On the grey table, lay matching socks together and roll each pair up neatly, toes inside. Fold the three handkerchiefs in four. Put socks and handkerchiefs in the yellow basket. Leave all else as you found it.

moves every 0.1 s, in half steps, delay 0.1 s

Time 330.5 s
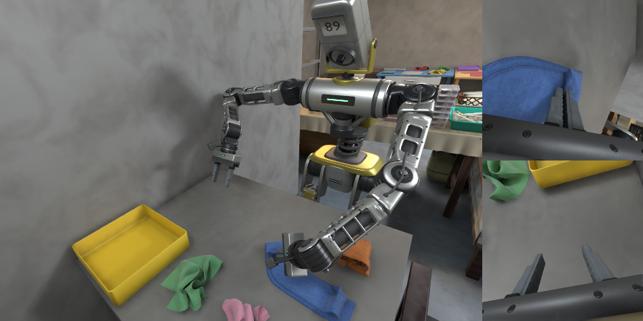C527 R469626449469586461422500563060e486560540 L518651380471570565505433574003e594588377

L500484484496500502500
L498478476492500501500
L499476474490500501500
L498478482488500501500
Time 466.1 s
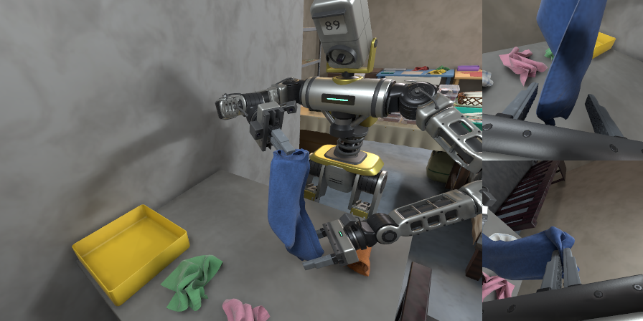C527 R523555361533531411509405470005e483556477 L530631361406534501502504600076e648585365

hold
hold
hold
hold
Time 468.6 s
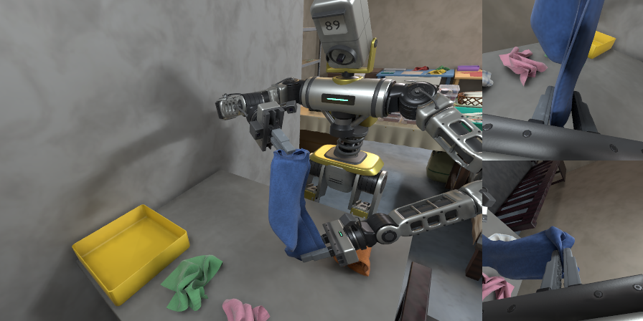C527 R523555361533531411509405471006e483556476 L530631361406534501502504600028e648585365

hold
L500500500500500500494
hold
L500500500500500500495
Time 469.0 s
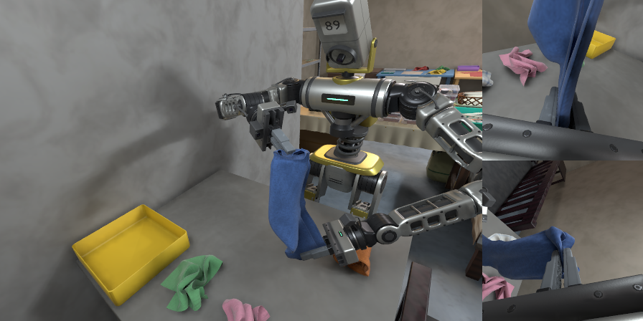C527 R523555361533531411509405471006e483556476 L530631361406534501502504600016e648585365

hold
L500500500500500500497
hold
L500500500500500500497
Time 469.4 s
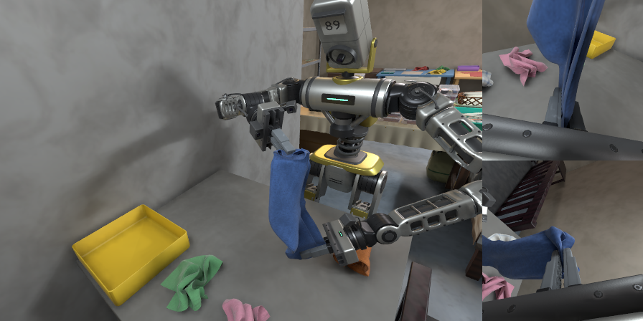C527 R523555361533531411509405471006e483556476 L530631361406534501502504600006e648585365

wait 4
R500498500 L500500500500500500504
R500498498
hold
R500498498
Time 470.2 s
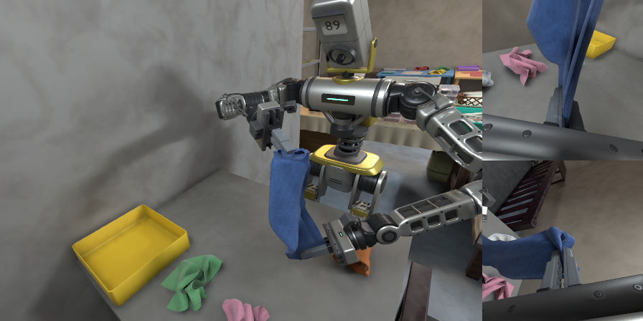C527 R523555361533531411509405471006e483556476 L530631361406534501502504600004e648585365

hold
R500498498
R500498498
hold
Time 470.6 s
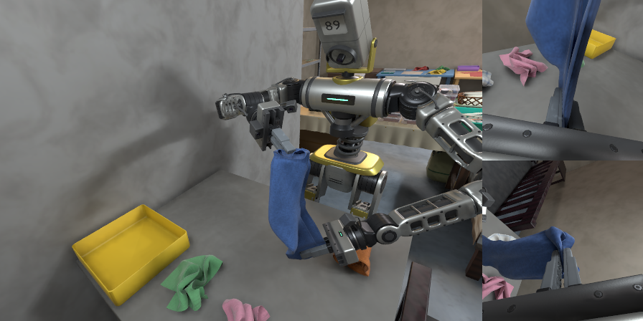C527 R523554360533531411509405471006e483556476 L530631361406534501502504600004e648585365

R500498500
hold
hold
R500500502500504498500 L500500500518494500500
R497500506505506494500 L500500500536486500500
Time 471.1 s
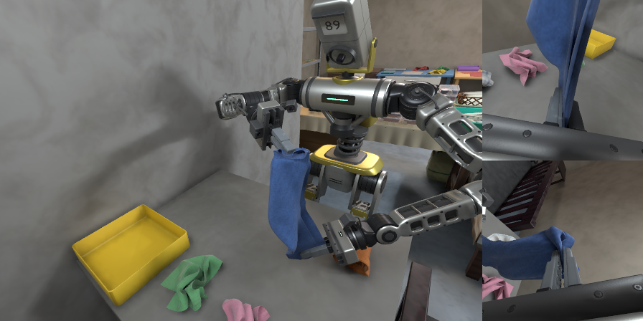C527 R523554360533531411509405471006e483555476 L530631361406534501502502600004e648585365

R496500516509512489500 L500500500544484500500
R496502524512518483500 L500500502544484500500
R495506532514520481500 L500500500544484498500
R496510536514520481500 L500500502544484498500
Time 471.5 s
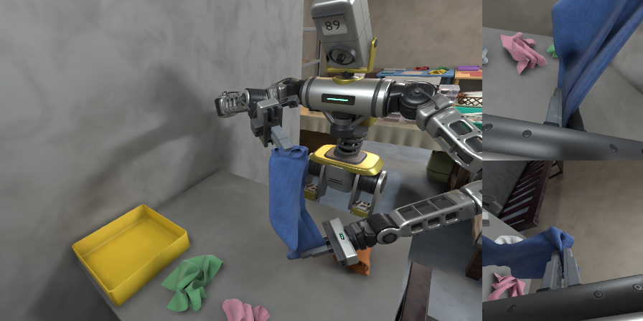C527 R522554364527534410497407464006e482554478 L530631361406534501490471595004e648585365

R498512540514520481500 L500500498544484500500
R500514544514520481500e491492525 L500502500544484500500
R499514548514520481500e493492529 L500500498544484498500
R499516550516518483500e491498529 L502500502544484498500
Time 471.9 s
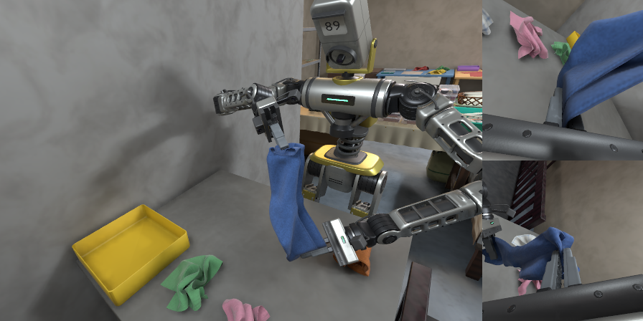C527 R522557373518540410479413456006e480553484 L530631361406534501480442579004e648585365

R500524558519508490500 L500498500542484500500
R501532566523498494500 L500502502544484500500
R503540573524492498500 L500500500544484500500
R505546575524490500500 L500500500544484498500e498494496
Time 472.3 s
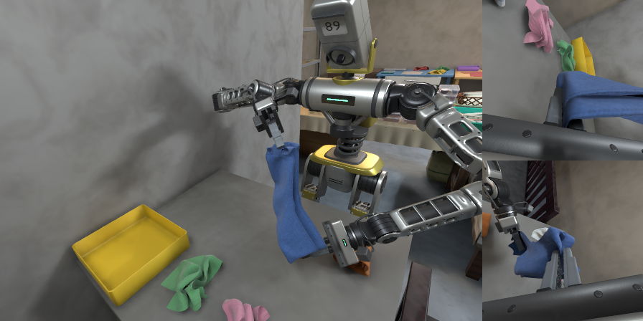C527 R522563386518552416471422445006e478553492 L530631362406534501471420552004e649586365

R509552569522492500500 L500500498544484498500
R512554563520494498500 L500500498542484500500e498494496
R512558557518494498500 L500500500542484500500
R513560552516494500500 L500498500544484500500e495488493
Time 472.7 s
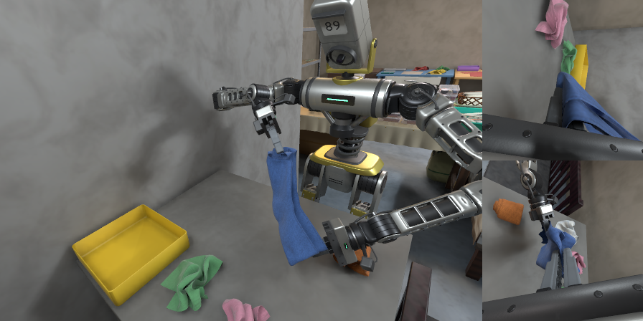C527 R524574401522564426474431432006e477554502 L530631361406534501467408521004e648585365

R510546537512494501500 L500500502544484500500e493482489
R508530523508496501500 L500500500540486500500
R503514510 L500500500526492499500e496492496
L500500500
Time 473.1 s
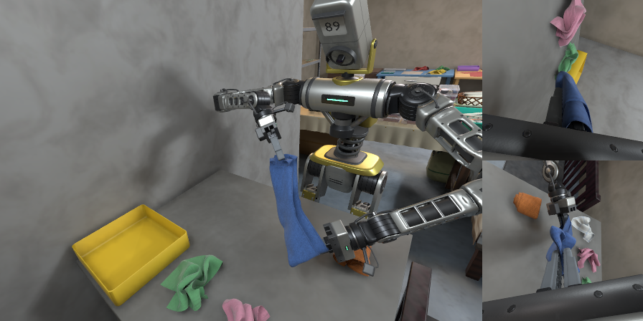C527 R526583408524569432477436426005e477556507 L530631361406534501466407488004e648583363

R500500500502500500500
hold
hold
R500500500
hold
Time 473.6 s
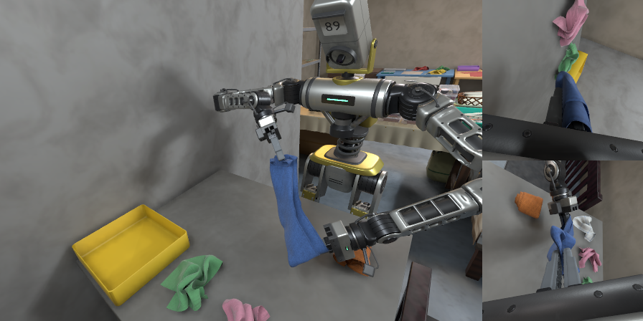C527 R526583408524570433477437426005e477556507 L530631362406534501466407487004e647581363

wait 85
R504500502
R507498507
R513494513500500498500
R517492516
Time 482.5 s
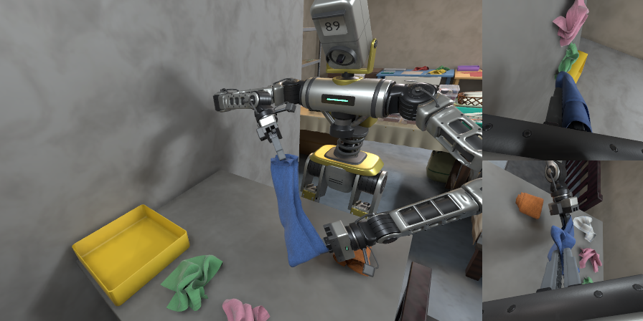C527 R527582409524570433477437426005e477556507 L530631361406534501466407487004e647581363

R517494514
R511496509
hold
hold
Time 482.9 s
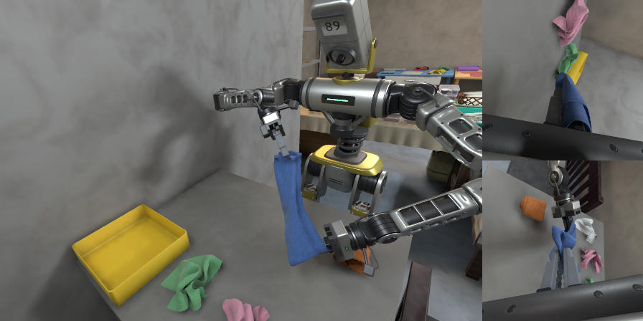C527 R529581411525570433476437426005e477556508 L530631362406534501466407487004e647581363

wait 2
R502500500502500500500 L500500500524490500500e507514509
R502504500 L500500500548482499500e512528517
R504508500502500500500 L500500500558478500500
R506512501 L500500500558478500500
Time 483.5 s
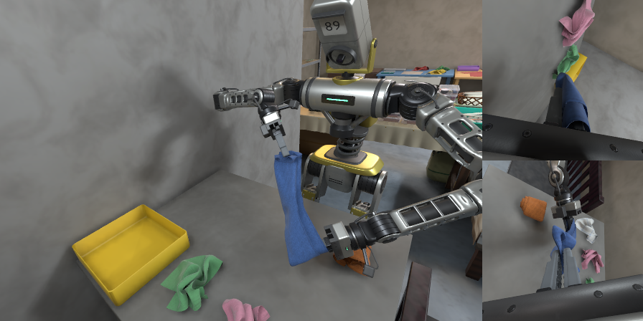C527 R530582411525570433476437426005e477555508 L530631362406534501467411469004e648584364

R508512501504498500500 L500500500558478500500
R508512499 L500500498558478500500
R506512499504498498500 L500500498559478498500
R506514499 L500500500557480498500
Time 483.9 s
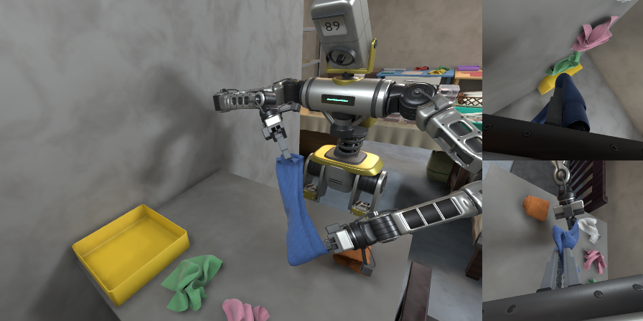C527 R531584411525571435477439424005e477556506 L530631361406534501475433430004e649585365

R504514498504500500500 L500500500556480500500
R506512499 L500502500558478500500
R506512497 L500500500558478500500
R504514498502498500500 L500500500556480500500
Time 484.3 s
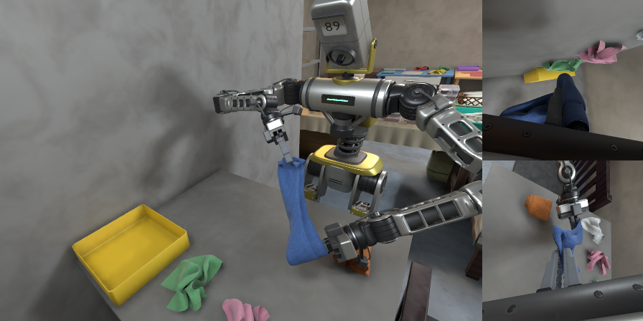C527 R532587411525573436477440423005e477557504 L530631362406534501488470406004e648585365

R504514498504498498500 L500500500556480500500
R504512498 L500500500559478498500
R504508498 L500500498559478498500
R502506498502500500500 L500500498552480499500
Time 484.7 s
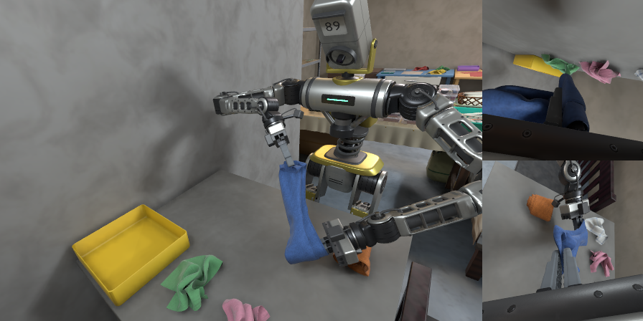C527 R533590410526574438478442422005e477559503 L530631362406535501503512401004e648584364

L500500500532488499500
L500500500512496501500
L500500500502500500500
R500498502
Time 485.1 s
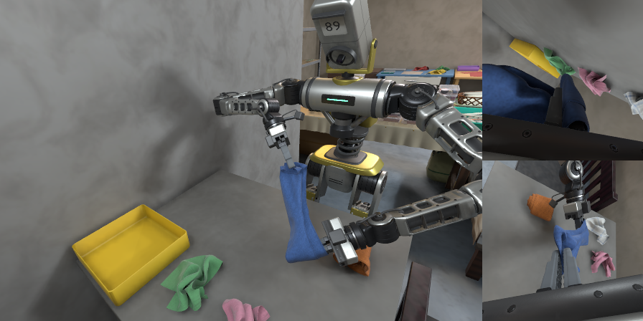C527 R534591410526574438478442421005e477559502 L530631361406535501512537408004e648584364

hold
hold
hold
hold
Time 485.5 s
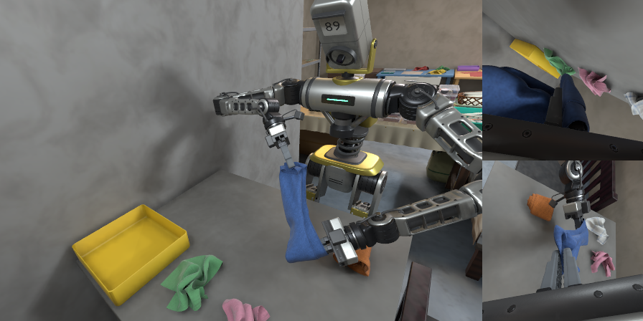C527 R534591410526574438478442421005e477559502 L530631362406535501512537408004e648584364

hold
hold
hold
hold
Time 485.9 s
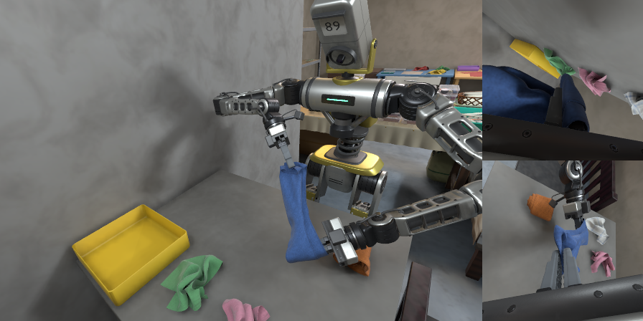C527 R534591410526574438478442421005e477559502 L530631362406535501512536408004e648584364

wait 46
R500502500 L500500498526490501500
R500504498 L500500498552480499500
R503510494 L500502500564476498500
R503514492500498500500e501500492 L500500500564476498500
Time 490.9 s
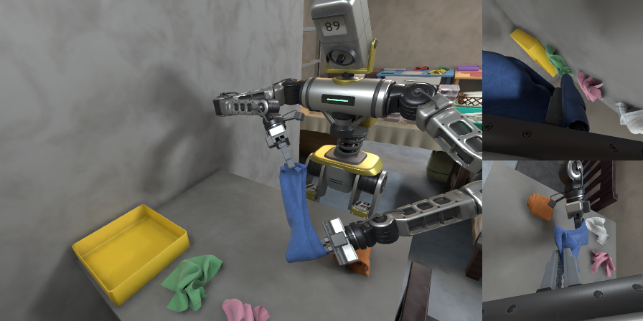C527 R534591410526574438478442422005e477559502 L530631362406535501518553417004e648585364

R503514490 L500500500564476498500
R501512490 L500500500562476500500
R501516490 L500500500562478500500
R501516490 L500500500564478498500
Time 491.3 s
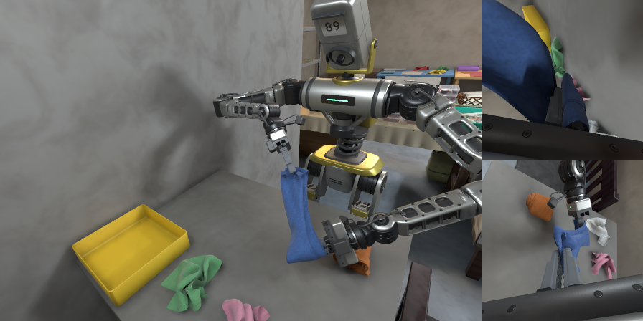C527 R534594407527574438478442421005e478560500 L530631362406535501531586460004e648584364

R501514490 L500500498564476498500
R499514492 L500500498562476498500
R499514490 L500500500562478500500
R499514490 L500500500562478500500
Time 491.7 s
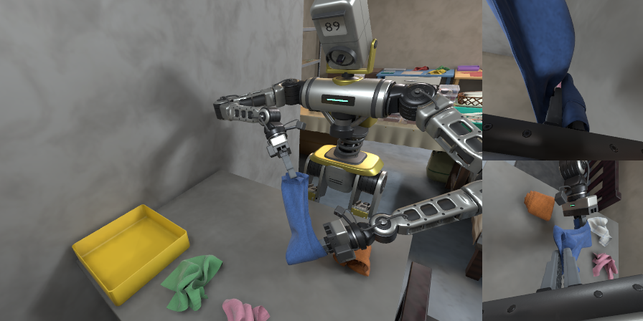C527 R534598405526574438478442421005e478562498 L530631361406535501535593509004e648584364

R497514490 L500502500562476498500
R497514490 L500500500562476498500
R499510494 L500498500562476498500
R498506496 L500500500558478500500
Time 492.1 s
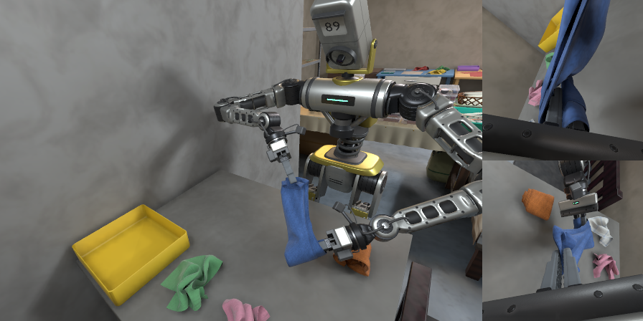C527 R534601403527574438478442421005e478564496 L530631362406535501529577556004e648584364

L500500500536488500500
L500500500514496499500
hold
hold
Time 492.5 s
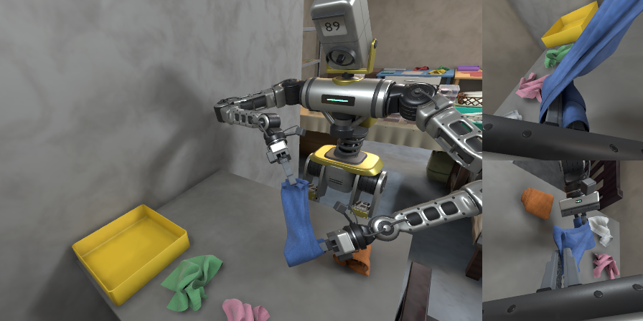C527 R533601402526574438478442421005e479564496 L530631362406535501524562574004e648584364

hold
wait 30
R500502498 L500500500528490501500
R500504496 L500500500554480499500
R501508492500500502500 L500502500566476499500
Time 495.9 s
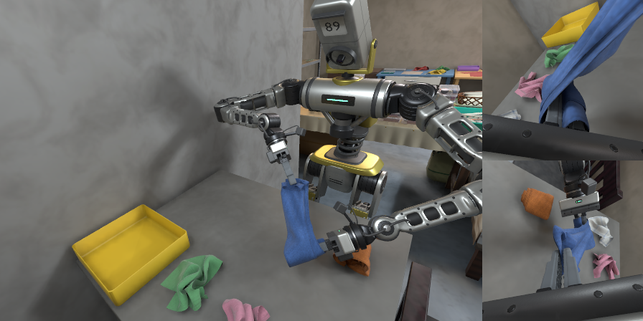C527 R533601402526574438478442421005e479564496 L530631362406535501524561575004e648584364

R501512490 L500500500566474499500
R501514488498500500500 L500500498566474499500
R501512488 L500500500566476499500
R501512488498502500500 L498500500566476499500
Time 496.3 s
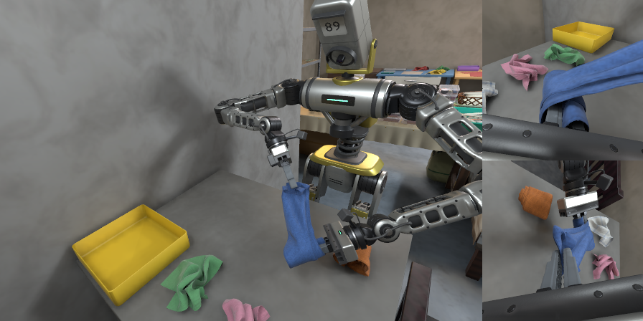C527 R534603400526574438479441422005e479566494 L530631362406535501508518598004e649585364

R501512486 L500500498564476500500
R501512486 L500500500564476500500
R501512486498500500500 L500500500566476499500
R501512488 L500500500566476499500
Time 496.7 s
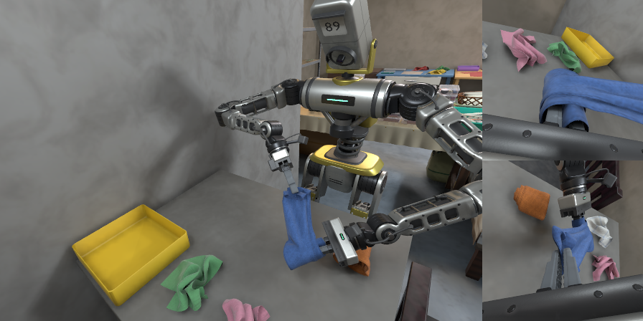C527 R534606397525573436478440423005e480568492 L530631361406535501490470595004e648584364

R501514488 L500500500564476498500
R501512486498502502500 L500500500564476498500
R502512484 L500500500566476499500
R501510486498500500500 L500500502566476499500
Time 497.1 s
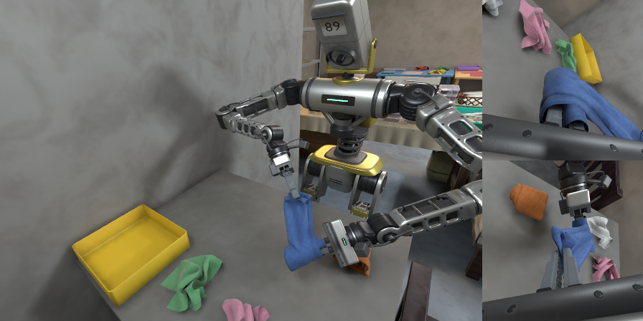C527 R534609394525572436478439424005e481570490 L530631361406535501475430567004e648584364

R501510486498500500500 L500500500566474499500
R503512486 L500500500564474500500
R503512486498502500500 L500500500564476500500e498494498
R501508490 L500500500566476499500e489472485
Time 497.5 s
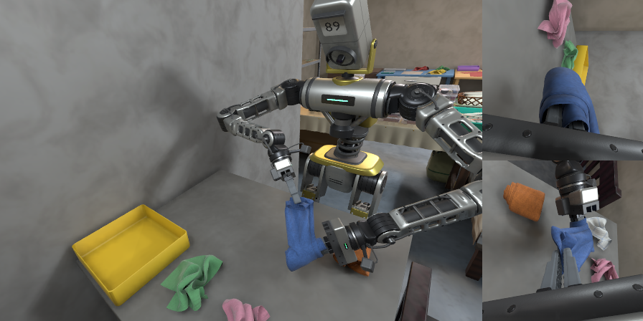C527 R535612391525571434478438425005e482572487 L530631361406535501465407514004e649585365

R499504494 L500498498562478498500e491474487
L500500500538486500500e496490496
L500500500514494499500
hold
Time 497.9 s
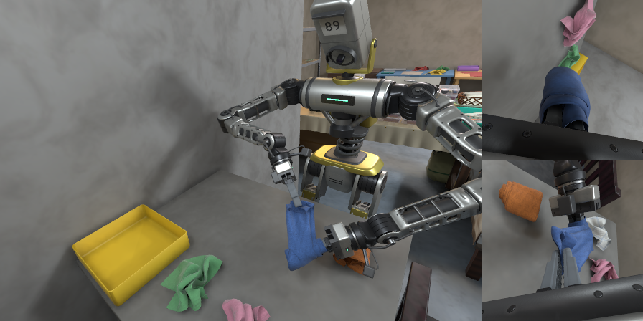C527 R535613389524570433477437426005e482572486 L530631361406535502466411471004e647581363

hold
L500500500
Le498494496
R500500500
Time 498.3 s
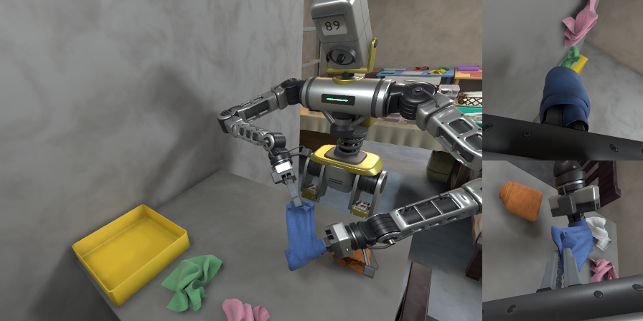C527 R535613389524570433477437426005e482572486 L530631361406535502466411470004e647582363

hold
hold
hold
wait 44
R500502498 L500500500526490501500
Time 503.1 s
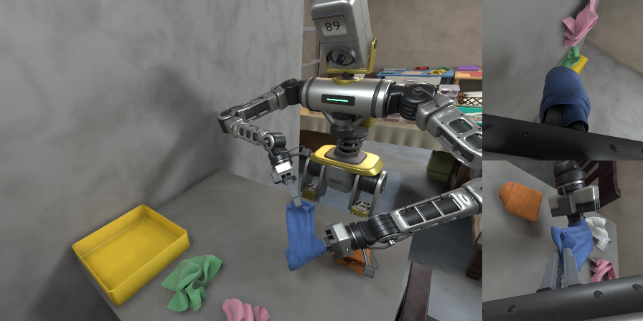C527 R535613389524570433477437426005e482573486 L530631362406535502466411470004e647581362

R502504496 L500500500552480499500
R503506492498500500500 L500500500564476498500
R503508490 L500498500564476498500
R501510488498500500500 L500500500564476500500
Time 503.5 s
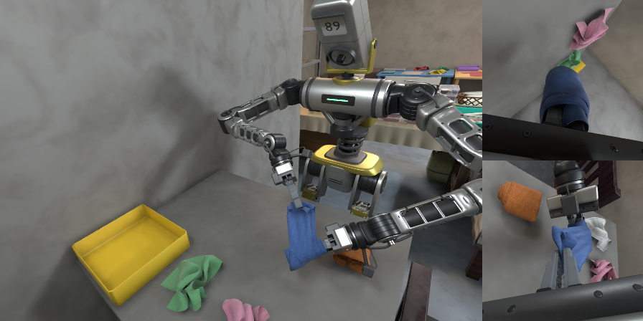C527 R535613388524570433477437426005e483573486 L530631361406535501471425441004e648583363

R501512488498502500500 L500500498564476500500
R503512488498502500500 L500502500564476498500
R503510488498500500500 L500500500562476498500
R501510488498500500500 L500500498562476498500
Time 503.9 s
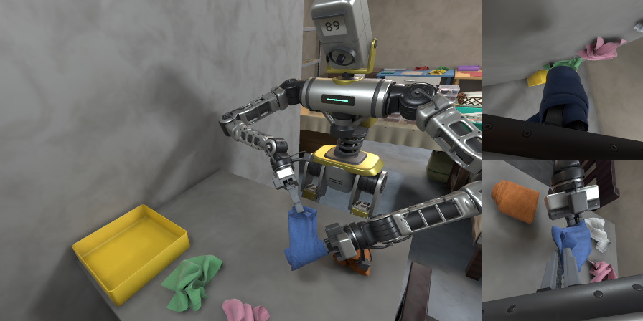C527 R536616385524568431476435428005e484575484 L530631362406535502484462409004e648585364

R503512490496502500500 L500500498564476498500
R503512490496502500500 L500500498564476498500
R503512488496502500500 L500500500562476498500
R503512488496502500500 L500500500562476498500
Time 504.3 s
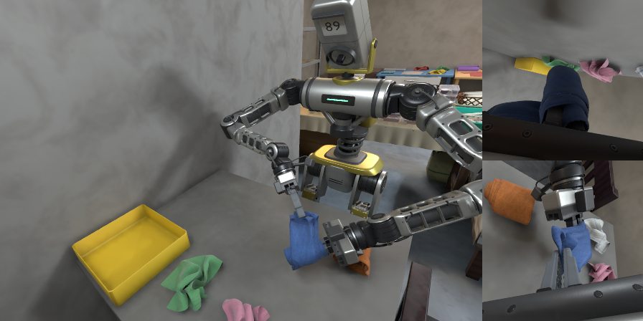C527 R536618382523567429476433429005e485578483 L530631362407535502501508400004e648584364

R503512490496502500500 L500500500562476498500
R501510490496502500500 L500500498562476500500
R503512490496500500500 L500498498562474500500
R503508492498500500500 L500500498564474498500
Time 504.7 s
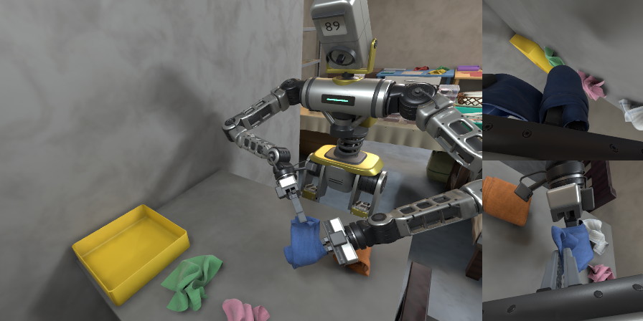C527 R537621380523564427475432432006e487581482 L530631362407536502516546413004e648584364

R502506496 L498498498560478498500
R502504500500500500500 L498498498538486500500
R502504502500500500500
hold
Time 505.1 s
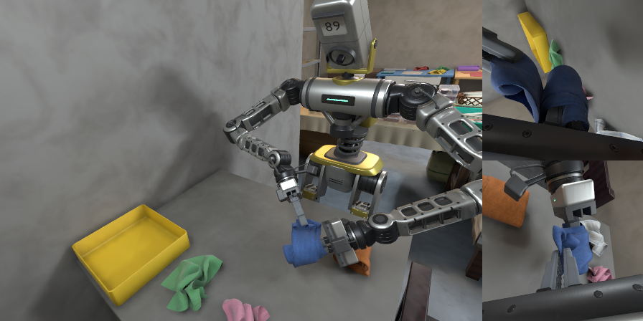C527 R537622378522563425474430433006e488582481 L530631362407536502529579446004e648584364

hold
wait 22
R502504504502500500540 L500498496498500500490
R502508504502500500540
R504512500502500498532 L500500498500500500500
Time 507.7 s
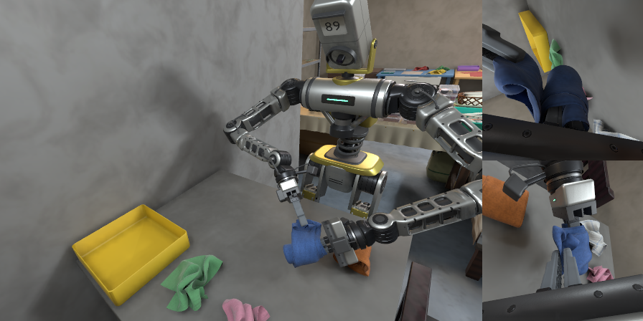C527 R537622378522563425474430434018e488583481 L530631362406535502529579447004e648584364

R504514498
R506512499
R504508498
hold
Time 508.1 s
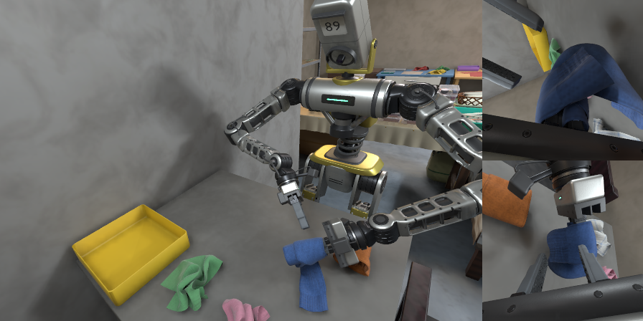C527 R538625378522563426474431433050e489584481 L530631361407535502529580447004e648584364

hold
hold
hold
hold
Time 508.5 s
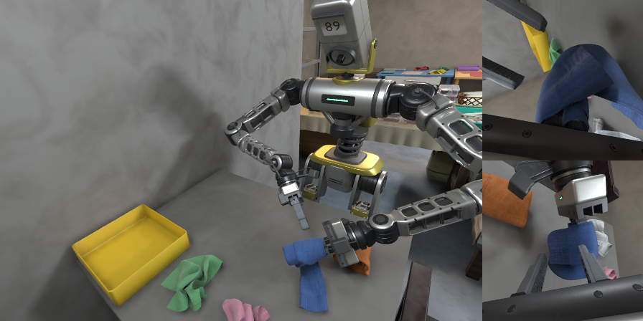C527 R538626378522563426474431433050e489584481 L530631361407535502529579447004e648584364

hold
hold
hold
hold
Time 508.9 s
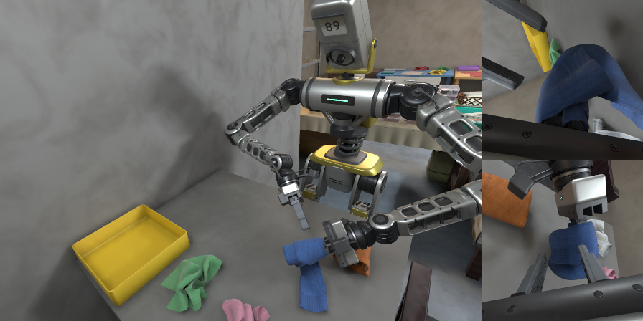C527 R538626378522563426474431433050e489584481 L530631362407535502529579447004e648584364

hold
hold
R497496506500500500534
R493492513502500500500
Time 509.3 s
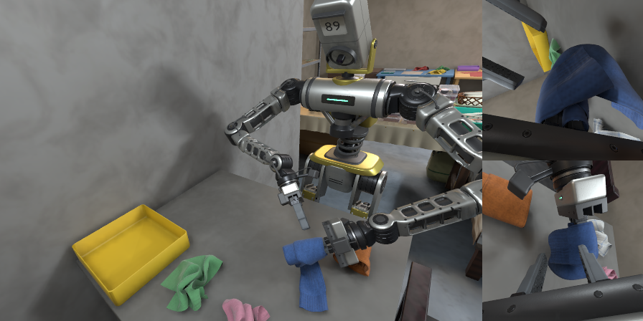C527 R538625378522563426474431433050e489584481 L530631362406535502529579447004e648584364

R486484521504500500500
R482480524506498503500
R476478518510496501500
R473478507516494500500
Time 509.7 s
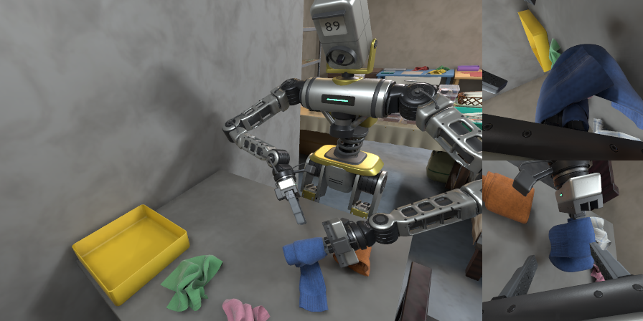C527 R536622382522565427475432431084e486581484 L530631362406535502529579447004e648584364

R467478493520492500500
R462480482522492500500
R464484476524492500500
R469490473524490500500e511464453
